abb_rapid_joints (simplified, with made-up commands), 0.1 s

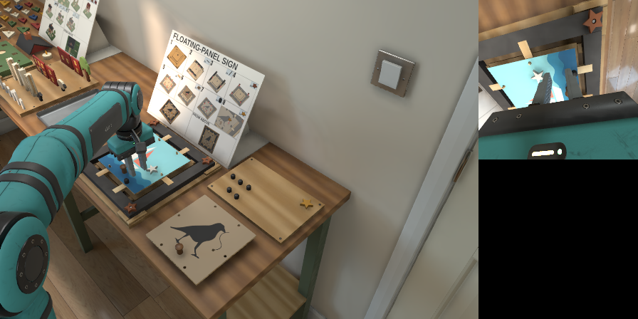R joints 27 3 105 0 72 -47, 610 -276 884, 0 0 -100, -35 94 0, 26. Base. Camera -246 -197 1642, 68 -31 -67, -41 -91 0
MoveAbsJ [26.6,2.9,104.6,-0.3,72.4,-47.1], v10, fine, tool0;
g_MoveTo 26.0;
Set_base [0.0,0.0,0.0];

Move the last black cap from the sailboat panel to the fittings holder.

MoveAbsJ [23.2,2.9,106.9,0.2,70.1,-43.9], v300, fine, tool0;
Set_base [0.1,0.1,0.0];
